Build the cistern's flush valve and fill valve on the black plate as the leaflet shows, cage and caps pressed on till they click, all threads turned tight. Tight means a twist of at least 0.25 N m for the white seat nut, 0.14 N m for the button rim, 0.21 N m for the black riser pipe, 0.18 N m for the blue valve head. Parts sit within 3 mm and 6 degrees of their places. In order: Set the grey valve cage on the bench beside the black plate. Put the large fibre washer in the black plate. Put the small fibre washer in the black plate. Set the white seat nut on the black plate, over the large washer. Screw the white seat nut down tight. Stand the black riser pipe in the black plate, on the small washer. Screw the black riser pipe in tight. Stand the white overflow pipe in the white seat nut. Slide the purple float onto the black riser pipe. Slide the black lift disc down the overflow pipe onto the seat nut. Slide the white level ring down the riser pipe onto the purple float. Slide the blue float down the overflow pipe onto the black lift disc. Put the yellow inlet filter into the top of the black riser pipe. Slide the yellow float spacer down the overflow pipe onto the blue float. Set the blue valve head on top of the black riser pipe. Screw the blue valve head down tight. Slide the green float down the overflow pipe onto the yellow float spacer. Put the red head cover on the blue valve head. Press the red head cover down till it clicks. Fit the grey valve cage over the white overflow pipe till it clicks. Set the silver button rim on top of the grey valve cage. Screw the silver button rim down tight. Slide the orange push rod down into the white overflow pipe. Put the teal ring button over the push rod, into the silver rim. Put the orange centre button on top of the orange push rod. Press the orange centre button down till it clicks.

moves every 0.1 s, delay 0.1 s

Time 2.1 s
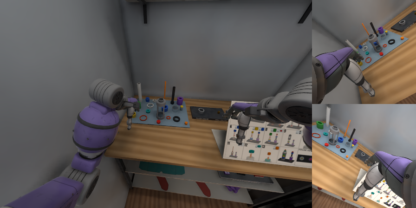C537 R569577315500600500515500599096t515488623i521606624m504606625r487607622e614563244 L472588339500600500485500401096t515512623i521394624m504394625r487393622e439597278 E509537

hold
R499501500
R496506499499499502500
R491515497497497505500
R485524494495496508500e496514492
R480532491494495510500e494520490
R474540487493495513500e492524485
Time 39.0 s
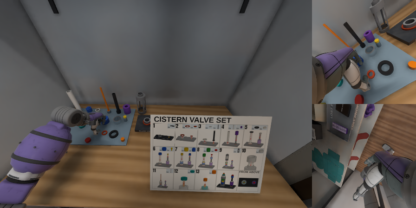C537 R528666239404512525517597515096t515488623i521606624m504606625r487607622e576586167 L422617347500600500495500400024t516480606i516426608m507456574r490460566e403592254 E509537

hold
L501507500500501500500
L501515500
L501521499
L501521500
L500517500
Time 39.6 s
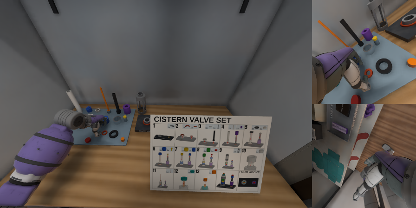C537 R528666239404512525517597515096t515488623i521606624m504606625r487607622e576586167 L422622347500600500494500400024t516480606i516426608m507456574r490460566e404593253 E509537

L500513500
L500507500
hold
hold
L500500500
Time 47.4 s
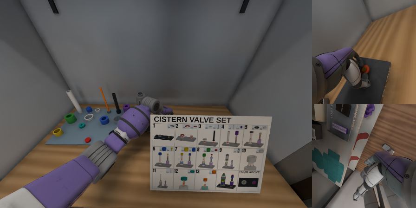C537 R527666239404512525517597515096t515488623i521606624m504606625r487607622e576586167 L516624366506600502431506428015t518474606i518433608m507455564r490457557e453587289 E509537

L500505500502500503500i500503499m500501502r500501502
L501504500t500500499
Lm500500502r500501502
L500500500
hold
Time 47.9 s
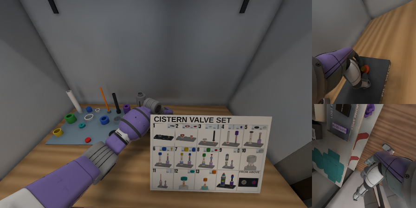C537 R528666239404512525517597515096t515488623i521606624m504606625r487607622e576586167 L516625366503600505431505428015t518475606i517434608m507456567r490459560e453587289 E509537

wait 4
Li500502499
L500500500500501499500i500501500
Lt500501500i500499500
Lt500502500i500498500
Lt500503500i500497500
Lt499506501i499492500m500501503r500500502
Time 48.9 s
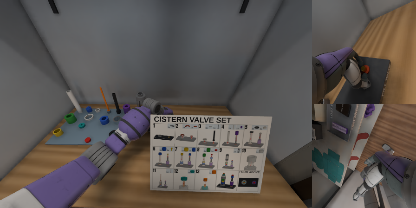C537 R528666239404512525517597515096t515488623i521606624m504606625r487607622e576586167 L516625366504600505430506428016t518476606i517433608m507456567r490459560e453587289 E509537

Lt499504500m500501505r500501504
Lm500501505r500501505
L499498500m500500504
L496488499500499500500r500500502
L489478498500498500500r500500501e485496504
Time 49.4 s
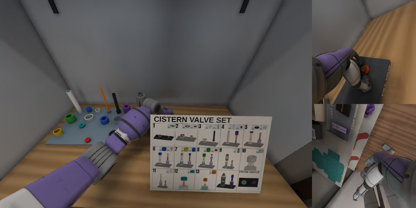C537 R527666239404512525517597515096t515488623i521606624m504606625r487607622e576586167 L516625366504600505430506428025t517481606i516425608m507457573r490460565e453587289 E509537

L473478496500493501500r500500501e471498501
L457483493500487501500e463504493
L447488490499483500500
L445489489499481500500
L447490490499480500500
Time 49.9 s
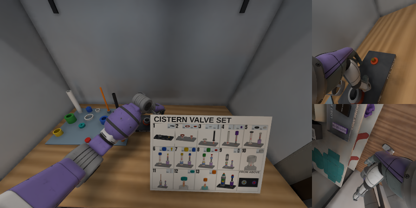C537 R528666239404512525517597515096t515488623i521606624m504606625r487607622e576586167 L500615363502600505443506418025t517481606i516425608m507457574r490460566e439588287 E509537

L448490491499480500500
L449490491499479501500
L450491491499479501500
L451491491499479500500
L451491492499480500500
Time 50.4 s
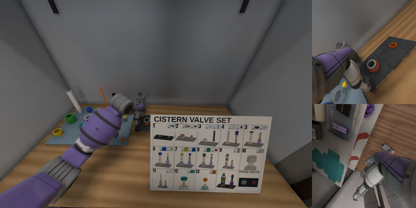C537 R528666239404512525517597515096t515488623i521606624m504606625r487607622e576586167 L474610358501600505476505403025t517481606i516425608m507457574r490460566e424591278 E509537

L451490492499480501500
L451490491499480501500
L448490490499480500500
L447490490499480500500
L447490491499481500500e478492489
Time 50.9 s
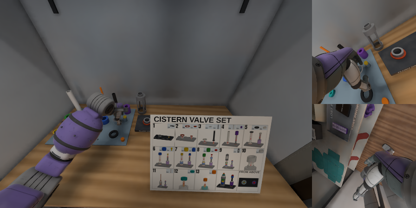C537 R527666239404512525517598515096t515488623i521606624m504606625r487607622e576586167 L448605353499600504512504401025t517481606i516425608m507457574r490460566e413591271 E509537

L448490491499483501500
L455491492499488501500
L464493494500492500500
L480496496500496500500
hold
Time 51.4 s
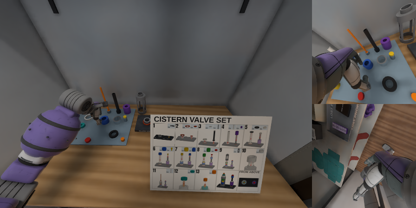C537 R528666239404512525517597515096t515488623i521606624m504606625r487607622e576586167 L423600349499600503537503407025t517481606i516425608m507457574r490460566e403587265 E509537

hold
hold
Lt500501501i500499501m500500501
Lt501505509i500493510m499499512
Lt501514516i502481516m498487534
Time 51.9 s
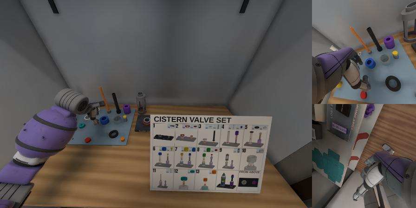C537 R528666239404512525517597515096t515488623i521606624m504606625r487607622e576586167 L422600349499600502538503408026t517481607i516425609m507457574r490460566e403587264 E509537

Lt499524516i503474514m499456548
Lt500526508i506479506m501442538
Lt500517502i506489501m502451518
Lt498508499i505496499m501473502
Lt498503499
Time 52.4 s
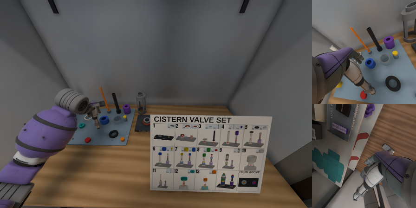C537 R528666239404512525517597515096t515488623i521606624m504606625r487607622e576586167 L422600349498600502538503408096t517510623i522395624m506400626r490460566e403587264 E509537

hold
Lt499501500m500499500
hold
B500500498
B498500489
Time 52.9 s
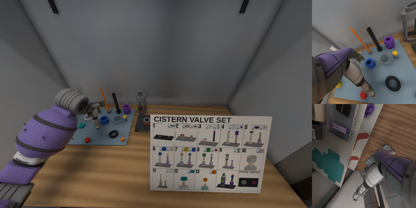C537 R527666239404512525517597515096t515488623i521606624m504606625r487607622e576586167 L422600349499600502538503408096t515513623i524398625m506394625r490460566e403587264 E509537

B496500473
B493500456
B491499442
B489499434
L500500500 B489499429
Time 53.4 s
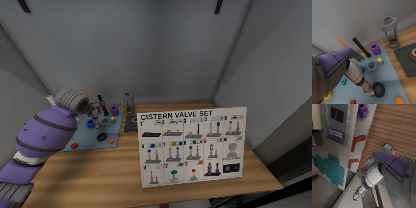C537 R528666239404512525517597515096t515488623i521606624m504606625r487607622e577586169 L422600349499600502538503408096t515512623i524398625m506394625r490460566e401587262 E509537

B489500430
B489500433
B491500443
B493500457
B496500474
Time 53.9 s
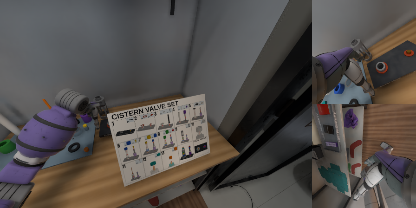C537 R528666239404512525517597515096t515488623i521606624m504606625r487607622e577586169 L422600349498600502538503408096t515512623i524398625m506394625r490460566e402587263 E509537

B499500490
hold
hold
hold
hold
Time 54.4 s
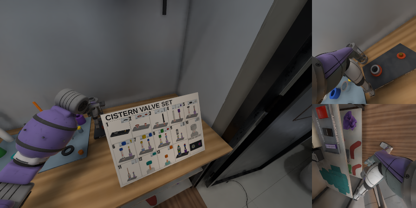C537 R527666239404512525517597515096t515488623i521606624m504606625r487607622e576586167 L422600349498600502538503408096t515512623i524398625m506394625r490460566e403587264 E509537

L489501498500499500500t500497501i500502500m500504500
L476503496500497500500t500491501i500508500m500509500
L464505493500492500500t500489501i500509500m500512500
L457506491500488500500t500489501m500512500
L453506491500485500500t500489500i500507499m500512500
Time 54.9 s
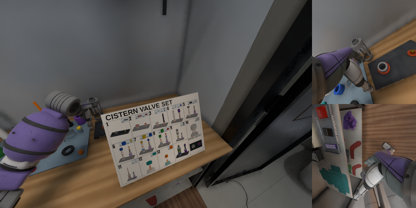C537 R528666239404512525517597515096t515488623i521606624m504606625r487607622e576586167 L411601347498600502545503411082t515503624i524407626m506404625r490460566e400586260 E509537

L450507490499482500500t500496501i500499500m500501500
L452507490499481500500t500493500i500502500m500502500r500500497
L454506491500481500500t500498500i500502500m500503500r500500501
L455506491500481500500t500499500i500503500r500500501
L456506491499481500500t500499500i500503500
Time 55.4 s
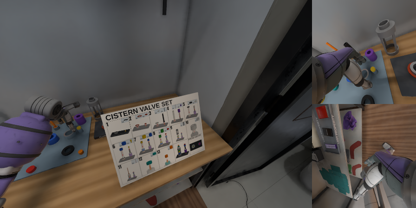C537 R528666239404512525517597515096t515488623i521606624m504606625r487607622e576586167 L386605342499600502571502430067t515493625i524411626m506412625r490460565e396585254 E509537

L456506491499481500500i500499500m500501500
L458505492500482500500t500494500i500502500m500502500r500500497
L458506492500482500500t500499500m501500500r500500499
L457506492500482500500t500499500i500501500m500502500
L456506492500482501500t500502500m500499500r500500502
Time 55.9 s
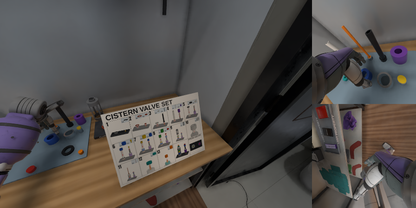C537 R528666239404512525517597515096t515488623i521606624m504606625r487607622e576586167 L364608337500600500590500457062t515491625i524413626m506415625r490460565e394583254 E509537

L454505491500481501500t500499500m500501500r500500501e494489508
L452506490500481500500t500494500i500502500m500503500r500499498
L452506491500482500500r500500497
L454506491500484500500t500502500i500501500m500498500r500500501
L460505492500487501500
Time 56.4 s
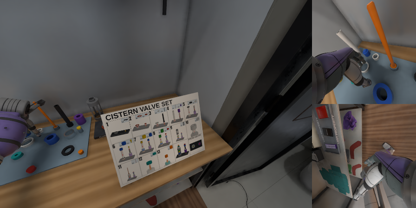C537 R528666239404512525517597515096t515488623i521606624m504606625r487607622e576586167 L339611332501600500599499489056t515487625i524415626m506417626r490460564e392578260 E509537

L467504494500492501500
L475503496500496501500
L487502498
hold
L500500500500500500500
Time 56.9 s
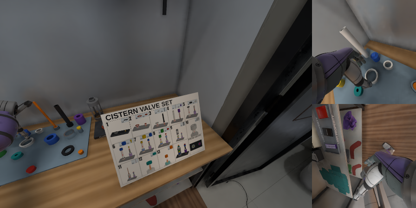C537 R528666239404512525517597515096t515488623i521606624m504606625r487607622e576586167 L326613330500600500600500499063t515492625i524415626m506414625r490460566e391571265 E509537

hold
hold
hold
L501508500
L501516501
L501522501
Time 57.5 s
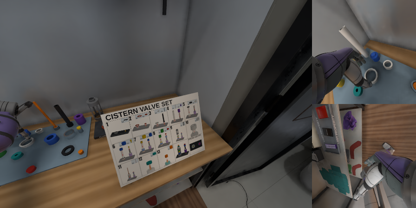C537 R527666239404512525517597515096t515488623i521606624m504606625r487607622e576586167 L326615330500600500600500499063t515492625i524415626m506414625r490460566e391572265 E509537

L500521501
L500519500
L500514500
L500508500
hold
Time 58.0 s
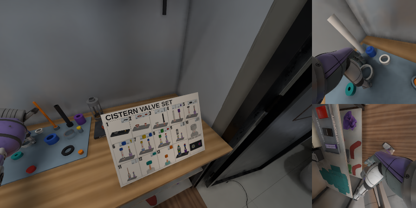C537 R527666239404512525517597515096t515488623i521606624m504606625r487607622e576586167 L326624330500600500600500499063t515492625i524415626m506414625r490460566e393574266 E509537

hold
Lt500500499i500501499m500503500
Lt500498499i500503499m500505500
Lt500497500i500504500
Lt500495500i500505500m500505500
Lt500495500i500506500m500505500
Lm500505500
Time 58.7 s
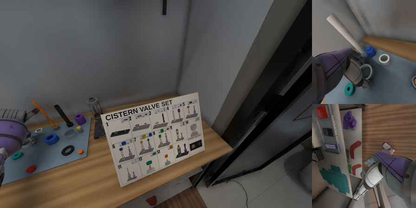C537 R527666239404512525517597515096t515488623i521606624m504606625r487607622e576586167 L326624330500600500600500499056t515489625i523418625m506418625r490460566e393574266 E509537

Lt500496500i500505500m500505500
Lt500501500i500499500m500505500
Lt500496500i500501500m500501500r500500499
Lt501491499i500503500m500502499r500500497
Lt501486499i500506500m500504499
Lr500500497
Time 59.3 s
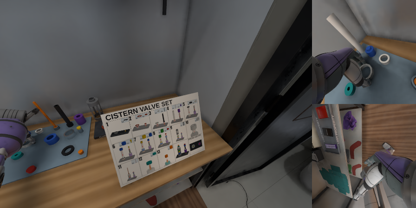C537 R527666239404512525517597515096t515488623i521606624m504606625r487607622e576586167 L326624330500600500600500499050t515487624i524422625m506421625r490460565e393574266 E509537

Li499507499m500507499r500500497
Lr500500497
Lr500500497
L500498500m500506499r500500497
L500487500
